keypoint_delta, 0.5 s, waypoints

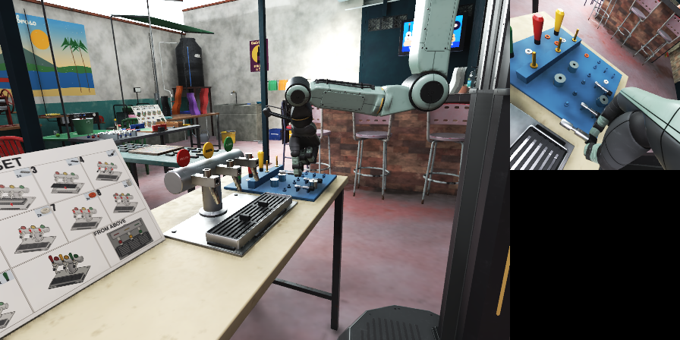R 132 255 939, -13 97 -21, 47 24 85, 2, tips 20 43 148, 22 73 150, 8 54 76, -13 52 67. Base. Camera 1149, -1 25 97, 100 4 0

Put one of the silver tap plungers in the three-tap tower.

R409481357482483470477487461t504515495i502484495m500499501r500500500 B500500500
